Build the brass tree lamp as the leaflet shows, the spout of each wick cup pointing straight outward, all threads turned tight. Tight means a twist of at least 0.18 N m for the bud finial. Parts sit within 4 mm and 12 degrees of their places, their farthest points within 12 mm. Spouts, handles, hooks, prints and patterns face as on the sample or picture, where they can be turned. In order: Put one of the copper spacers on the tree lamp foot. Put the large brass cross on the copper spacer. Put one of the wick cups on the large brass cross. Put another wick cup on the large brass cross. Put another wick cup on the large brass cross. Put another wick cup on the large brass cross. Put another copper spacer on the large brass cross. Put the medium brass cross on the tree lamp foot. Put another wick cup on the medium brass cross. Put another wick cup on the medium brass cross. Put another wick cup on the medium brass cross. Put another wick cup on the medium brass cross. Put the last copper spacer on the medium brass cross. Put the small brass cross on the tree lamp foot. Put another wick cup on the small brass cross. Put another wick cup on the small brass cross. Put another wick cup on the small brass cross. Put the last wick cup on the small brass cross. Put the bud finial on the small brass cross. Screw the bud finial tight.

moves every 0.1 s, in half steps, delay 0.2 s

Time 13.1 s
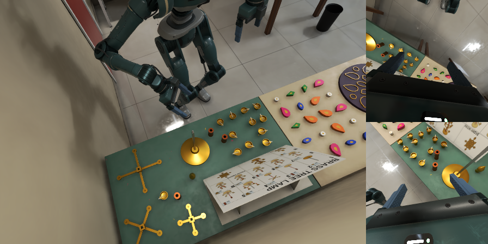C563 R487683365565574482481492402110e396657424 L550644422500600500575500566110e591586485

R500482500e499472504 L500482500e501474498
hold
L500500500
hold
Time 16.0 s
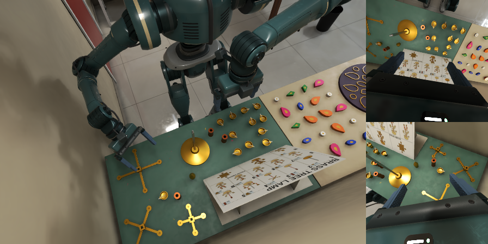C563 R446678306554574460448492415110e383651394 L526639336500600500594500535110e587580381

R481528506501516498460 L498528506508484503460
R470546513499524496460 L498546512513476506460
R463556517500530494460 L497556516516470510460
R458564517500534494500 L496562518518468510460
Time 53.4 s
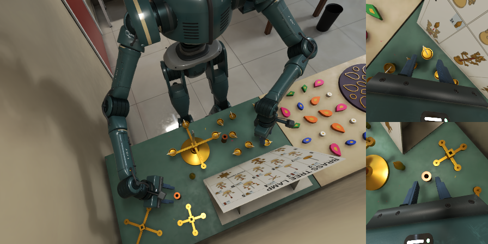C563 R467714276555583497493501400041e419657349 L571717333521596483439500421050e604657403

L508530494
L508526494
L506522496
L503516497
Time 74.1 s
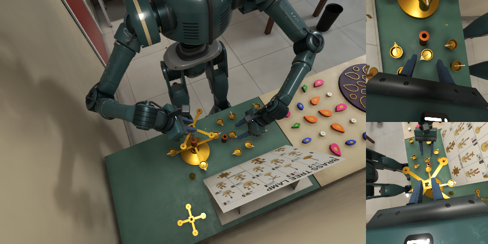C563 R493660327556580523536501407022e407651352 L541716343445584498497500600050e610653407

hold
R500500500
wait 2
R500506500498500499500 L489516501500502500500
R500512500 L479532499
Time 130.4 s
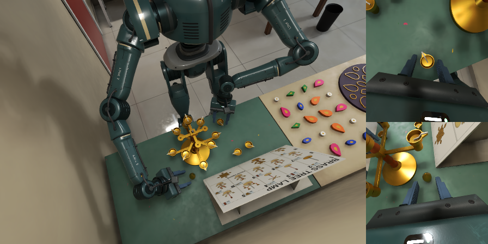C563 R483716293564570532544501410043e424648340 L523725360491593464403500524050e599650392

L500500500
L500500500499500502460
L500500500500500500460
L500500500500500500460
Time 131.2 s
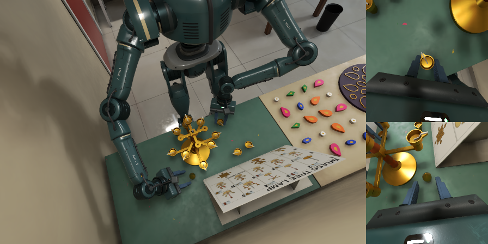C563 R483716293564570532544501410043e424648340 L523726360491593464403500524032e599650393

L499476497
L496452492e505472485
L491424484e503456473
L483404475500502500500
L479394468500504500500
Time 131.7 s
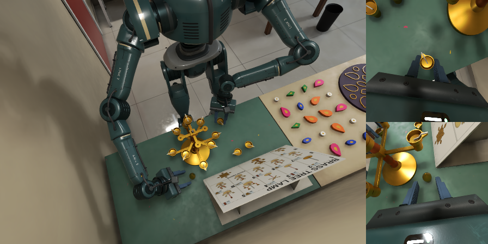C563 R483716293564570532544501410043e424648340 L523719359491593463403500524032e599646390

L478394465500506500500
L478394465e486438466
L479394463500504500500
L477394463500504500500
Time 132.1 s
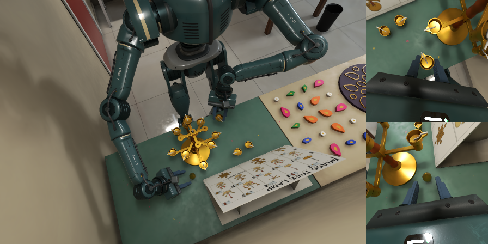C563 R483716293564570532544501410043e424648340 L518697353489593464404500527032e598634383

L477396463500504500500
L474398459500504500500
L471402454500506500500
L463416441500506500500
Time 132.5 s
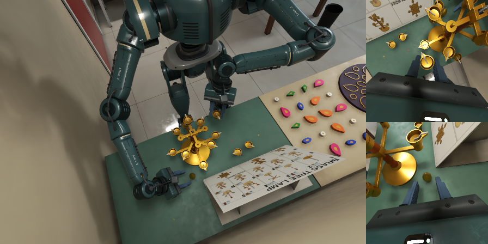C563 R483716293564570532544501410043e424648340 L514676345489593464405500530032e594622378

L455434428500504500500
L448470417500504500500
L449498415500504500500
L457516428
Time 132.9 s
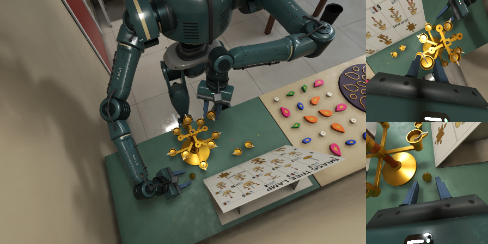C563 R483716293564570532544501410043e424648340 L505660332488593465406500533032e583615372

L469520447497502501500
L480518466
L488516479
L495512490
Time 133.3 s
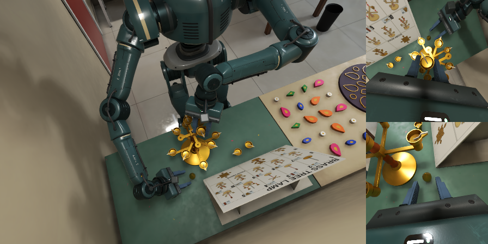C563 R483716293564570532544501410043e424648340 L497662319487593466406500535032e573616369

L497510495
hold
L501504498
hold
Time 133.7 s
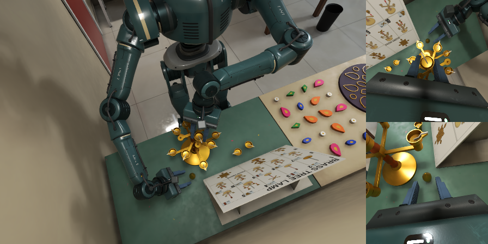C563 R483716293564570532544501410043e424648340 L496665317487593465406500535032e571617369

hold
hold
L496502492
L494504485
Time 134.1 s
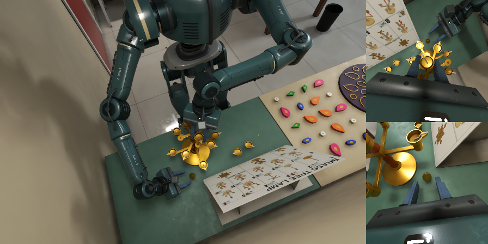C563 R483716293564570532544501410043e424648340 L496665317487593465406500535032e571617369

L493508483
L496510488
L497514495
L501514498
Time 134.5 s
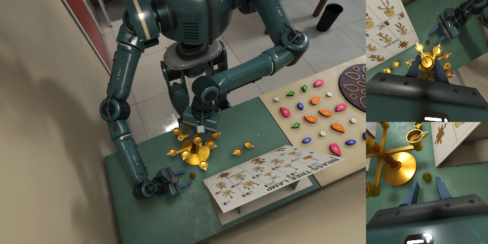C563 R483716293564570532544501410043e424648340 L495667314487593465406500535032e569618369

L500516500
L500516500
L500512500
L500508500
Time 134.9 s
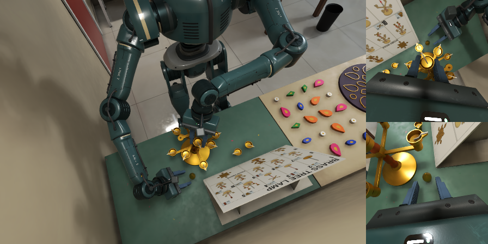C563 R483716293564570532544501410043e424648340 L495670313486593465406500535032e569620369

hold
hold
hold
L500502500500500500512
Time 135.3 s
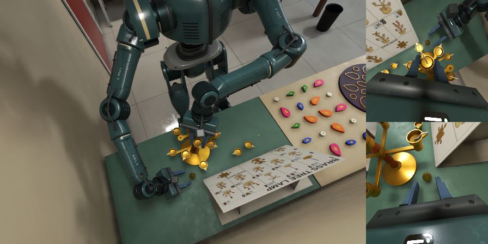C563 R483716293564570532544501410043e424648340 L495671313487593465406500535032e569620369

hold
hold
hold
L503488505
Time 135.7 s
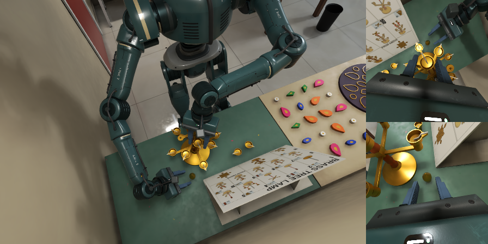C563 R483716293564570532544501410043e424648340 L495671313487593465406500535044e569620369

L505470510
L516464514500504500500
L533476520500512500500
L556502521500522500506
L573528521500530500500
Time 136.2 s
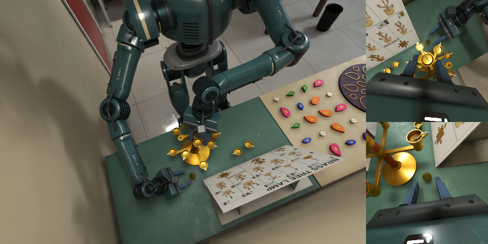C563 R483716293564570532544501410043e424648340 L497666316486593465407500537044e574618369

L586548521502536501500
L588556521503538499500
L588558521500538500500
L586560521500538500500
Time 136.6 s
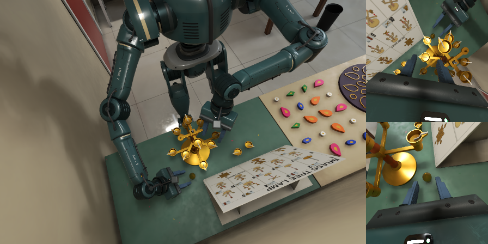C563 R483716293564570532544501410043e424648340 L512672320478593469417499556050e591623377

L584562520500538500500
L581564521500538500500
L581566521500538500500
L582568519501538498500
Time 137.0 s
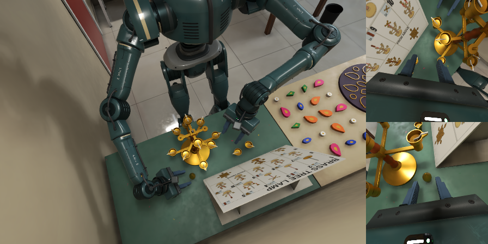C563 R483716293564570532544501410043e424648340 L530684324471593476436500577050e605629387

L580570519501538498500
L578572520500538500500
L569570519500534500500
L556564515500528500500
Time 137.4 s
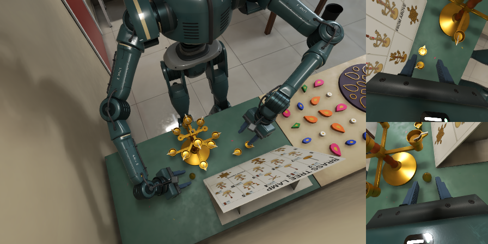C563 R483716293564570532544501410043e424648340 L547699328466593485458500591050e612635396

L535552508498520499500
L518540504498512499500
L504528501500506500500
L498520499
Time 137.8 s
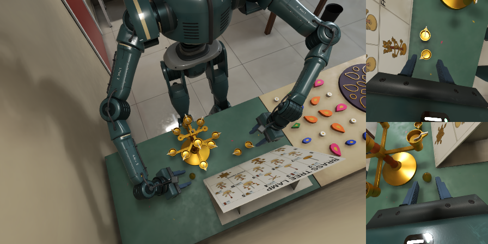C563 R483716293564570532544501410043e424648340 L557711331463592490475500597050e613639399

L496512499
L496508499
hold
hold
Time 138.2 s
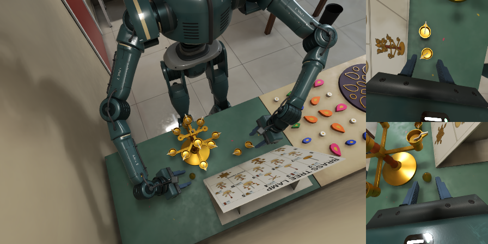C563 R483716293564570532544501410043e424648340 L557715331463592491477500597050e611641399

hold
L494512498
L489526496500502500500
L484534497
L487532496
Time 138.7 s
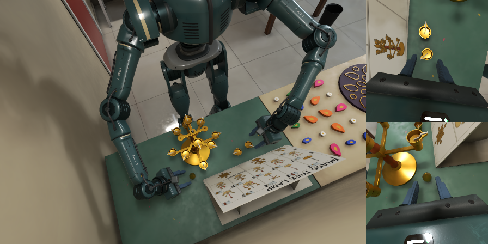C563 R483716293564570532544501410043e424648340 L556717330463592491477500597050e610642398

L488528498
L490526499
L491520497
L494516498
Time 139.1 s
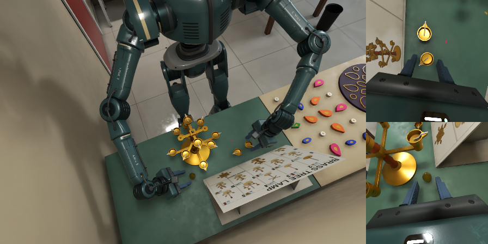C563 R483716293564570532544501410043e424648340 L553723330463592492478500597050e607646396

L498508499
hold
hold
L498500499500502500460
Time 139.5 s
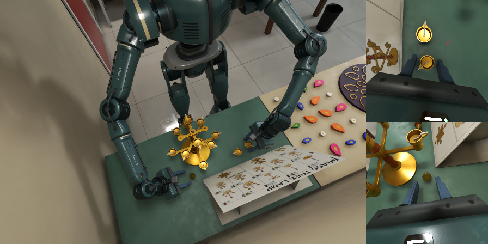C563 R483716293564570532544501410043e424648340 L552726329463592492478500597050e605647396

L500500500500502500460
L500500500500500500460
L500500500500500500460
hold
hold
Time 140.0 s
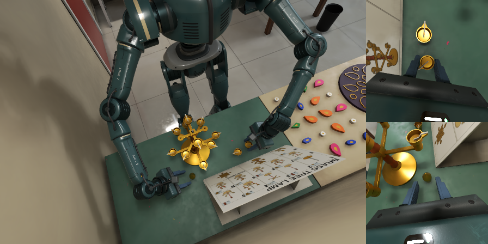C563 R483716293564570532544501410043e424648340 L552726329463592492478500598033e605647396

L497488501500498500500
L496466501500496500500
L483440501500490500500e520464496
L466418501500480500500e521456494
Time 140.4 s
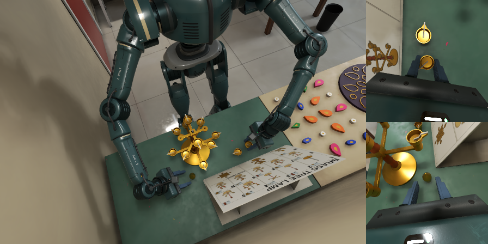C563 R483716293564570532544501410043e424648340 L551723329463592491477500597032e606645396

L451406502500470500500
L444404502500466500500
L442406503500464500500
L440406503502464501500
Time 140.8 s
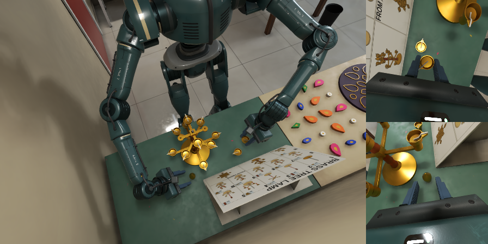C563 R483716293564570532544501410043e424648340 L543705330465593484460500591032e610636394

L435408503502464501500
L433412505500464500500
L431414504500464500500
L427418505500464500500
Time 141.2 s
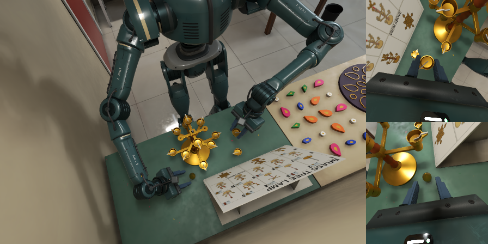C563 R483716293564570532544501410043e424648340 L530686331471593477438500578032e607629388

L422426505502464501500
L420432507500466500500
L429444505500470500500
L444458504499476502500
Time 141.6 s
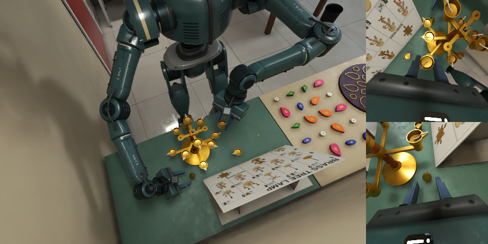C563 R483716293564570532544501410043e424648340 L514670332478593470420500560032e596622379

L461476502499484502500
L473488499500490500500
L484498499500494500500
L492504497
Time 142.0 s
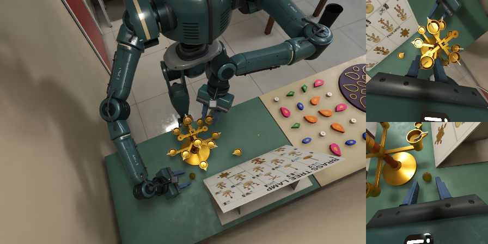C563 R483716293564570532544501410043e424648340 L505664333482593467413500550032e587619374

L498506499
L500506500
hold
hold
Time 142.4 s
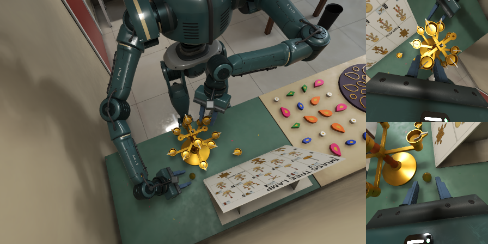C563 R483716293564570532544501410043e424648340 L504665333482593467413500548032e586619373

L501500498
hold
hold
L494502492
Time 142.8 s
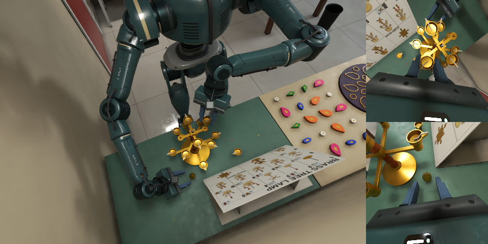C563 R483716293564570532544501410043e424648340 L504665332482593467413500548032e586619373

L492504487500498500500
L492508485
L494510487
L496512494
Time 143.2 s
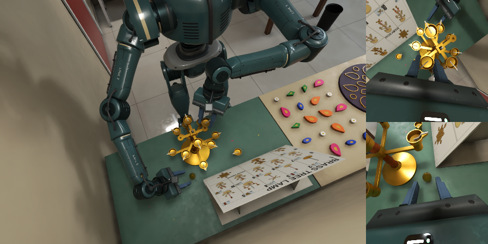C563 R483716293564570532544501410043e424648340 L502666330482593467412500548032e584619373

L498514499
L500516500
L502516501
L500512500
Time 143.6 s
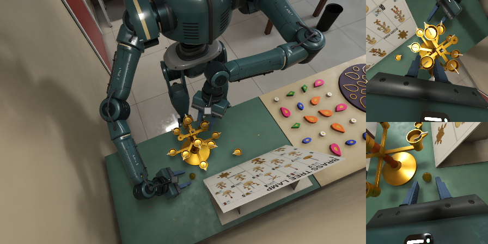C563 R483716293564570532544501410043e424648340 L502669329482593467412500548032e583621373

L500508500
L500504500
hold
hold
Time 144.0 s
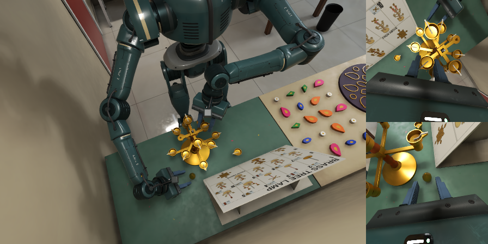C563 R483716293564570532544501410043e424648340 L502671329482593467412500548032e583622373

L500502500500500500512
hold
hold
hold
